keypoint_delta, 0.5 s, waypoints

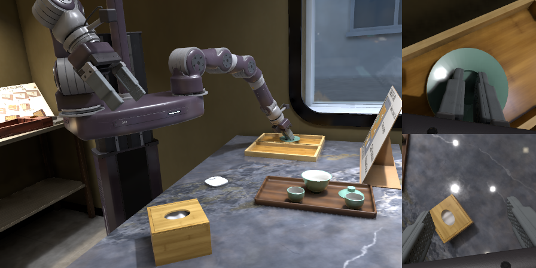R -157 86 647, 57 81 -13, -24 0 -97, 94. L 415 472 1569, 52 81 27, 46 0 -89, 17. Base. Camera 503, -2 26 97, 100 8 0

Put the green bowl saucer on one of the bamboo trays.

R501500501499500499499499499 L498479495499501503505500495 B500500500
